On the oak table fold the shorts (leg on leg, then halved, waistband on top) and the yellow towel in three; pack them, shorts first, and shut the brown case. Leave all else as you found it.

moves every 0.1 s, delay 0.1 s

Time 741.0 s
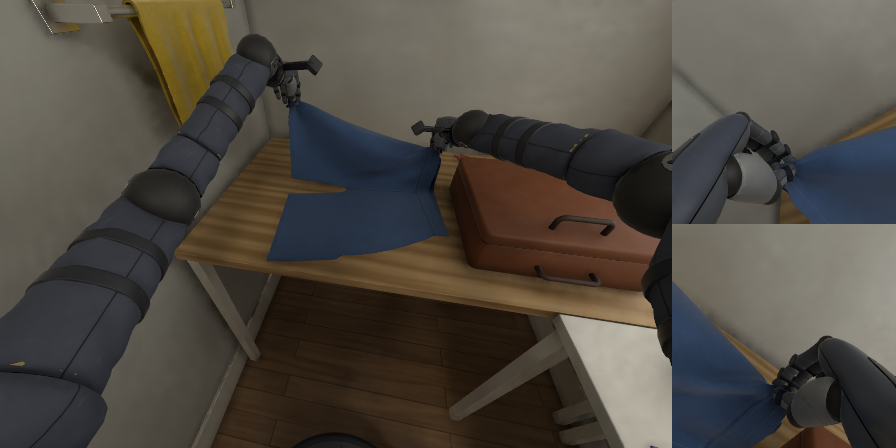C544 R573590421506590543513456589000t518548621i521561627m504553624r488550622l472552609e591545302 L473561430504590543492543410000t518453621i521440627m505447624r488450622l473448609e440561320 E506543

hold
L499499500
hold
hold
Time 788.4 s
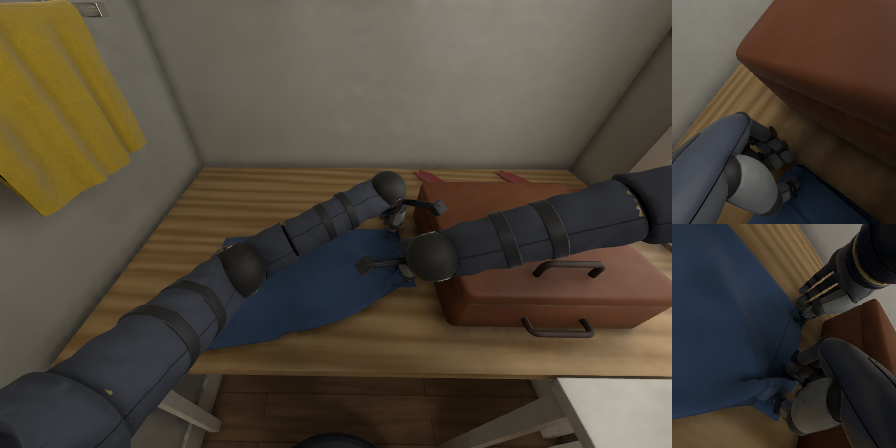C544 R543625334520598500500500600008t516541622i521563624m504563624r488561622l472563609e602537295 L541625372500600500459500409019t515469623i521435626m504434625r487434622l473432609e460592313 E506543

Ri500500501r500499500 Lt500503501i500502499r500505500l500506500
Rt500495502m500500501r500501500l500501500 Lt501494499i500505499m500501500r500506500
Rt500497501i500502500m500501500r500499500l500499500 Lt500498500i500503500m500504500r500502500l500503500
Rt501505499i500498499m500499500 Lt500497499i500501500m500501500r500501500l500501500
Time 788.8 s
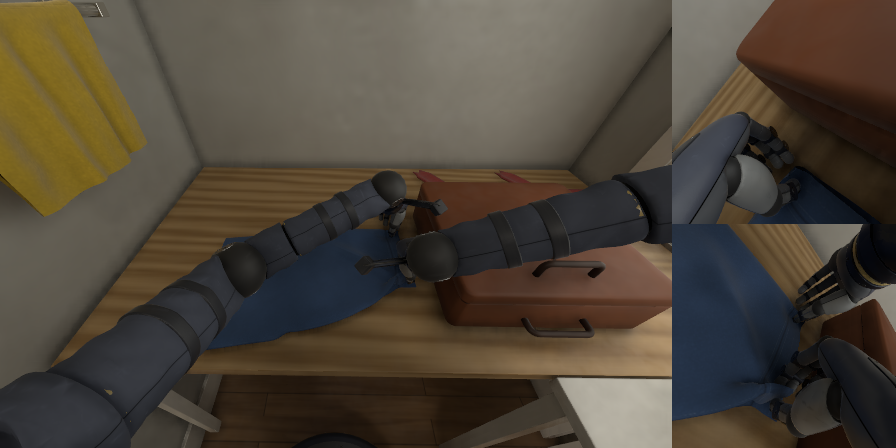C544 R543625334520598501500500600014t515535624i520563625m504564625r488561622l472563609e602537295 L541625372500600500459500409015t515467624i521438625m504435625r487439622l472437609e460593313 E506543

Rt501513496i500494498m500497499 L500503501t501487496i499506498m500503499r500502500l500502500
Lt500499500i500501500m499500500
Ri500495499 Lt501493498i500505499m500503499r500503500l500502500
Rt500501500i500496500l500499500 Lt502487495i500507498m500504499l500502500
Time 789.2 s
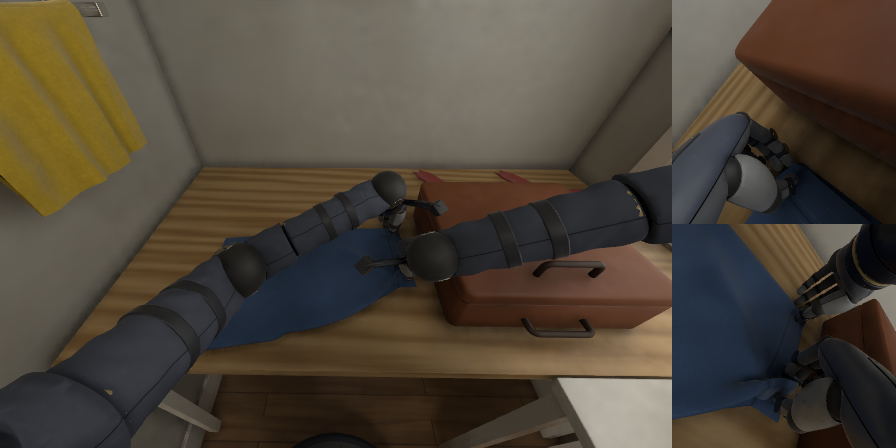C544 R543625334520598500500500600003t516544621i521562624m504561624r488560622l472562609e602537295 L541626372500600500459500409009t515463622i521441624m504437624r487441622l472439609e460593313 E506543

Rt501507497i500493498m500498499r500499500 L499503501t503479491i499512496m500507498
Rt501510496i500491498m500496499 Lr500501500
Rt501509496r500499500 Lt502483493r500502500l500502500
Rt501507498i500492498m500498500l500499500 L500503502t501485494
Rt502515493i500487496m500496499r500499500 Lt501483493i500510496m500503499r500502499l500502500
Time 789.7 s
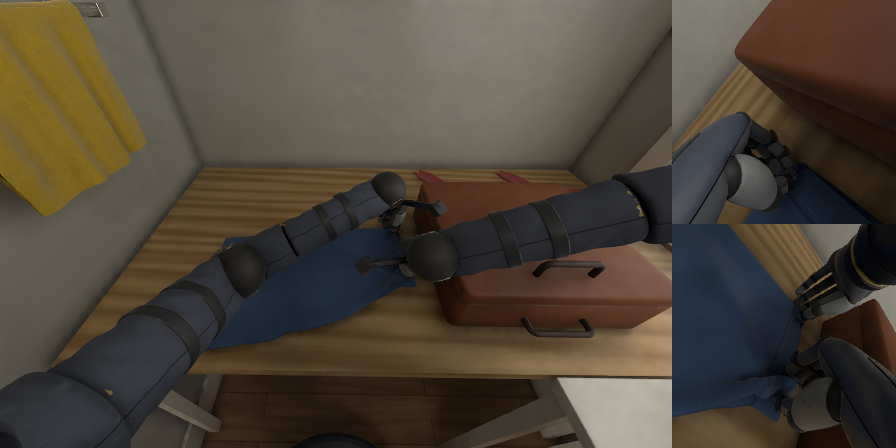C544 R543625335520598501500499600001t516545621i521562625m504560624r488558622l472560609e602537295 L541626372500600500459500409000t516458621i520444624m504443623r487444622l472442610e460593313 E506543

Ll500502500
Rt504524487i499482493m500492497r500499500l500499500 Lt503476488i500515494m501505499r500502500
R500503499t504524487i499481493r500499500 Lt503475488m501505499
Rt504528483i499478491m501491496r500499500 Lt504469483i498519492m501507498l500501500
R500504499t505529482i499477491m501490496r500498500l501499500 Lt504468481i497520491m500508497r500501500l500501500
Ri498476490l501498500 Lt504468481i495520491m500509497r500502500l500502500
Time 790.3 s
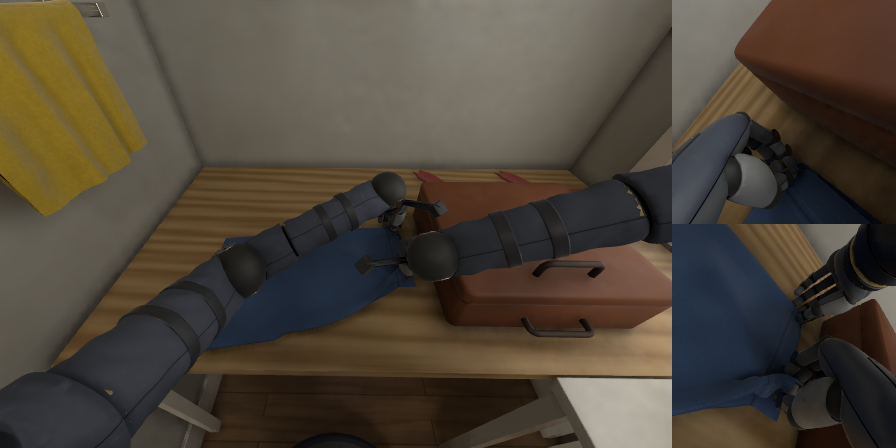C544 R543625335520598501500499600000t516550620i523562625m504554622r488557622l472559609e602536295 L541626372500600500459500409000t517455621i527447624m505444624r487446622l472444610e460593313 E506543

Rt505526483 Lt505469481m500510496r500503500l501503500
Rm500495498r500498500l500498500 Li496520490
R499504497t503512492i489483493m500495498l500498500 L498503503t508469481i499523489m501510496r500502500l500502500
Rr500498500
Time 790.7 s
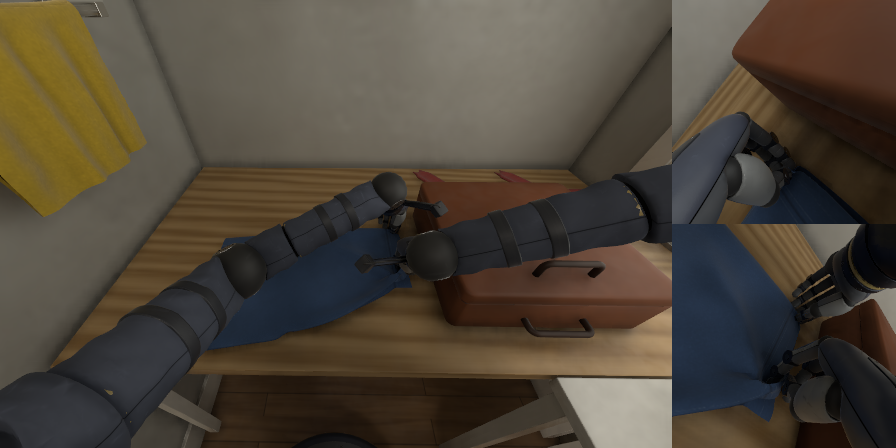C544 R543625335520598501500499600000t516565612i530555623m504552622r488555622l473557609e602536295 L541626372500600500459500409000t513453621i520445625m503445624r487449622l473447610e460593313 E506543

Ri492482492 Ll500501500
Ri496478491 Lt508468480m501511495r500502500l500501500
Rt508509494i497478490 Li498523489
hold
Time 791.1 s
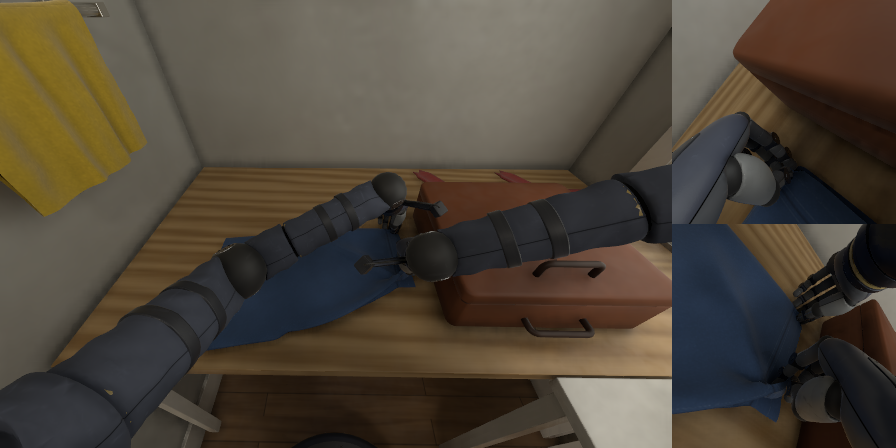C544 R543625334520598501500499600000t511566611i523558625m502553622r488553622l473555609e602536295 L541626372500600500459500409000t513453621i521446625m503445625r487450622l472448610e460593313 E506543

Rl500499500 Li498523488l500501500
Ri494479491m502494498 Lt508467479i498523488m502511494
R500501500500500500500t506506496i494481492m501495498l499500500
R500501499499500500500t503493504i494489496m501500500r500502500l500503500
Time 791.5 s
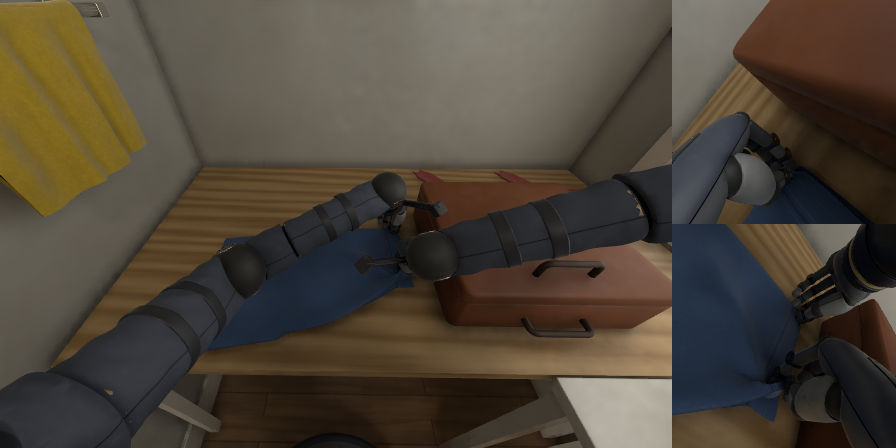C544 R543625335520598501500499600000t513566612i526557625m503552623r488553622l472555609e602536295 L541626372500600500459500409000t514453621i522446625m505445625r487451622l472449610e460593313 E506543

R500501498t502471511i496501500m500509502r500509500l500507500
R500499498499499501500t501465512i498507500m501512502r499513501l500511500
R500498498500499501500t501458513i496507500m501510502r500508500l500508500
R501498500501500502500t503455511i496506500m500511502r500506500l500508500
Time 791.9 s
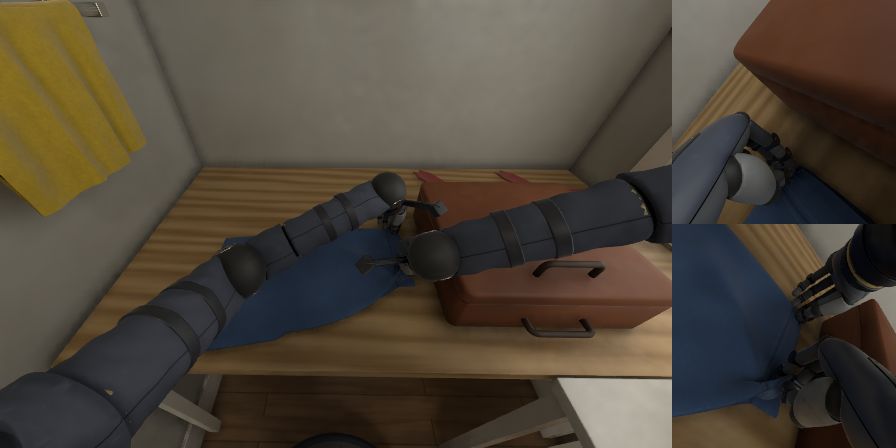C544 R543624334519598501500500600010t513538622i522564625m503562625r487564622l472565609e603536294 L541626372500600500459500409000t514453621i522446626m505445625r487451622l472449610e460593313 E506543

R500498501502500502500t503478503i497506500m501506501r500504499l500506500
R500498501502500502500t502497500i500503500r500504500
R500498502502500502500t500505499i501502500m501504500r500504500l500503500
R500498502502500503500t499506499m500502500
